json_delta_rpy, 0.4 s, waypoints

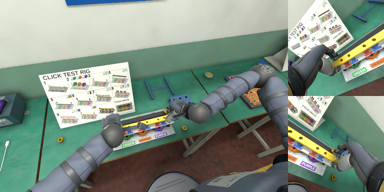R 434 15 125, 1 0 -100, 100 -1 1, 18, tips 15 29 125, 24 62 126, 6 63 125, -10 43 56, -22 42 51. L 437 290 126, 2 0 -100, -100 2 -2, 19, tips 15 -29 124, 24 -63 125, 6 -62 125, -10 -43 56, -22 -42 51. Base. Camera 149 280 742, 57 -21 -79, -29 -96 5

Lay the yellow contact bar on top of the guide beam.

{"right": {"position": {"x": 0.5, "y": 0.2, "z": -6.3}, "rotation": {"roll": 0.0, "pitch": 0.0, "yaw": 0.1}, "grip": 0.04, "thumb": {"thumb_x": 2.1, "thumb_y": 23.9, "thumb_z": -8.4}, "index": {"index_x": -2.8, "index_y": -15.4, "index_z": -5.0}, "middle": {"middle_x": 0.3, "middle_y": -9.6, "middle_z": -3.7}, "ring": {"ring_x": -0.3, "ring_y": -0.5, "ring_z": 0.0}, "little": {"little_x": 0.7, "little_y": -0.8, "little_z": 0.7}}, "left": {"position": {"x": -0.4, "y": 0.8, "z": -6.1}, "rotation": {"roll": 0.0, "pitch": -0.1, "yaw": 0.0}, "grip": 0.04, "thumb": {"thumb_x": 1.2, "thumb_y": -22.0, "thumb_z": -7.0}, "index": {"index_x": -1.8, "index_y": 9.8, "index_z": -3.6}, "middle": {"middle_x": -0.6, "middle_y": 11.2, "middle_z": -4.9}, "ring": {"ring_x": -0.4, "ring_y": 0.5, "ring_z": -0.4}, "little": {"little_x": 0.4, "little_y": 0.0, "little_z": -0.1}}, "base": {"forward": 0.1, "left": 0.0, "turn_left": 0.0}}
